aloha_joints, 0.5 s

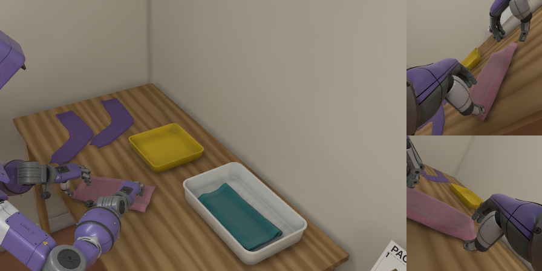R joints 71 59 -63 110 51 -22 18, 540 -124 870, 29 32 -90, 71 55 43, 52, tips 15 13 124, 21 80 125, 4 80 125, -13 81 122. L joints 42 10 -58 129 -38 -103 44, 418 22 871, 32 20 -93, -94 -5 -33, 52, tips 15 -13 125, 21 -80 125, 4 -80 125, -12 -81 122. Torso joints 409. Base. Camera 2 -1292 2022, 48 67 -57, 83 -55 5
[0.729, 0.176, -1.010, 2.246, -0.661, -1.801, 0.768, 0.54, 0.015, -0.013, 0.125, 0.021, -0.080, 0.125, 0.004, -0.080, 0.125, -0.012, -0.081, 0.122, 1.234, 1.025, -1.106, 1.915, 0.886, -0.379, 0.323, 0.54, 0.015, 0.013, 0.124, 0.021, 0.080, 0.125, 0.004, 0.080, 0.125, -0.013, 0.081, 0.122, 0.409, 0.000, 0.000, 0.000]

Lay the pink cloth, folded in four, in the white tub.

[0.830, 0.315, -0.794, 2.216, -0.096, -1.564, 0.544, 0.54, 0.015, -0.013, 0.125, 0.021, -0.080, 0.125, 0.004, -0.081, 0.125, -0.012, -0.080, 0.122, 1.028, 0.800, -0.857, 2.070, 0.375, -0.928, 0.843, 0.54, 0.015, 0.014, 0.124, 0.021, 0.080, 0.125, 0.004, 0.080, 0.125, -0.013, 0.081, 0.122, 0.411, 0.000, 0.000, 0.000]
